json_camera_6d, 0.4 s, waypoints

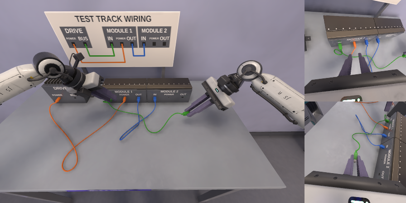R 169 49 530, -58 57 57, -25 -80 54, 13. L -196 -15 554, 38 34 86, 92 -19 -33, 26. Base. Head 3 45. Camera 499, 0 -71 -70
{"right": {"position": [0.169, 0.049, 0.530], "rotation": [-0.771, -0.171, -0.613, -0.253, -0.801, 0.542], "gripper": 0.013}, "left": {"position": [-0.196, -0.015, 0.554], "rotation": [-0.055, -0.920, 0.387, 0.925, -0.193, -0.328], "gripper": 0.026}, "base": [0.000, 0.000, 0.000], "head": [0.060, 0.779]}

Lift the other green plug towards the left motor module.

{"right": {"position": [0.050, 0.001, 0.539], "rotation": [-0.469, 0.081, -0.880, -0.544, -0.811, 0.216], "gripper": 0.000}, "left": {"position": [-0.153, -0.007, 0.495], "rotation": [-0.042, -0.857, 0.514, 0.751, -0.366, -0.549], "gripper": 0.026}, "base": [0.000, 0.000, 0.000], "head": [0.060, 0.779]}
